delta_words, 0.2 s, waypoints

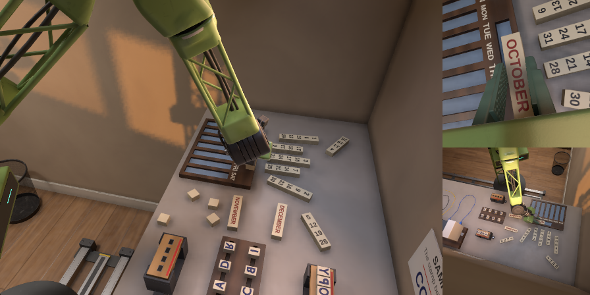R 102 640 745, 17 71 68, 97 0 -24, 25. Base. Camera 702, 0 64 77, 100 0 0

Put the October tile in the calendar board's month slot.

R left 2 down 7 away 45 tipaway 1 close 11 B500500500
